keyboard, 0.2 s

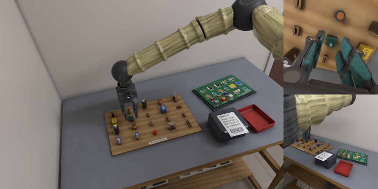R -118 705 693, 0 100 1, -97 1 -26, 33. Base. Camera 766, -6 65 75, 100 9 0

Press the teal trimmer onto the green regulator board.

> f4
